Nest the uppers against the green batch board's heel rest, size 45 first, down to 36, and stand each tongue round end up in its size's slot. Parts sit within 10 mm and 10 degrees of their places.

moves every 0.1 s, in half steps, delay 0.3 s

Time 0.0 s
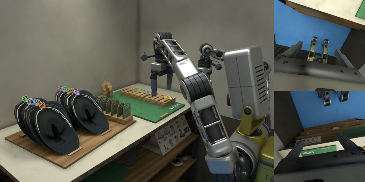C518 R591600560500600500439500421110e659569550 L528581493500600500561500579110e548556430

hold
R500498500 L500498500
R500490500e500490500 L500490500e500490500
R500478500e500478500 L500478500e500478500
R500468500e500466500 L500468500e500466500
R500460500e500460500 L500460500e500460500
R500452500e498456499 L500452500e501458503
R500446500e497454497 L500448500e501460507
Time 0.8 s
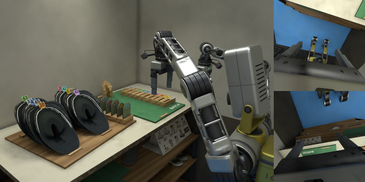C518 R591598560500600500439500421110e659566550 L528579493500600500561500579110e548554431

R500452500e497456497 L500452500e500460504
R500458500e500458500 L500458500e500460500
R500460500e499460502 L500460500e500458500
R500462500e501460503 L500462500e499458497
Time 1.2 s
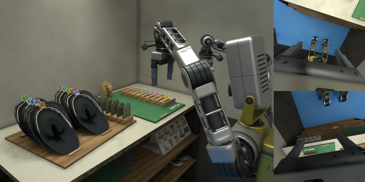C518 R591587560500600500439500421110e658557549 L528569493500600500561500579110e548545431

R500462500e502458501 L500460500e498458499
R500458500e500458500 L500456500e500458500
R500458500e500458500 L500458500e500458500
R500458500e500458500 L500460500e500458500
